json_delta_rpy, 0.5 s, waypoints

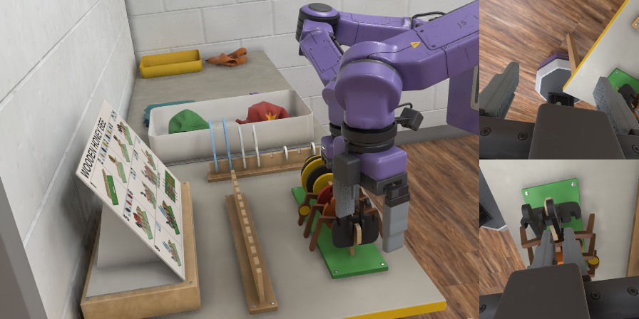R 444 -102 175, 1 1 -100, 95 -32 1, 13. L 591 140 288, 0 0 -100, 0 -100 0, 94. Base. Camera 982 625 688, -36 -83 -42, -90 43 -10

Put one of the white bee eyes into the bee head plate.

{"right": {"position": {"x": -46.0, "y": -99.7, "z": 22.9}, "rotation": {"roll": 1.8, "pitch": -0.3, "yaw": 0.0}, "grip": 0.21}, "left": {"position": {"x": -0.5, "y": 0.0, "z": 0.1}}, "base": {"forward": 0.1, "left": 0.0, "turn_left": 0.0}}
